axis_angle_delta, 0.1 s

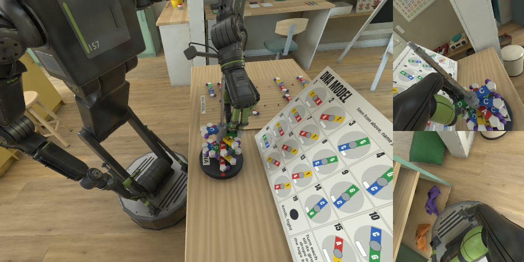R 121 -144 545, 10 87 -48, 43 -47 -77, 96, tips 15 -12 123, 21 106 124, 4 106 125, -13 107 122, -28 104 102. L 491 10 965, -3 -10 -99, -78 63 -4, 11, tips 15 -34 124, 23 -60 126, 5 -60 126, -11 -43 56, -22 -41 51. Base. Camera 620 -331 1307, -41 57 -71, 85 52 -8

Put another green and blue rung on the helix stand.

right position: 0.0 0.0 0.0; rotation: -1.00 -0.06 0.02 0.1
left position: 0.1 0.1 -0.1; rotation: 0.74 0.00 0.68 0.1; gripper: 0.0; thumb: 0.0 -0.2 0.0; index: 0.0 0.1 0.0; middle: 0.0 0.0 0.0; ring: 0.0 0.0 0.0; little: 0.1 0.0 0.0
base: 0.0 0.0 0.0
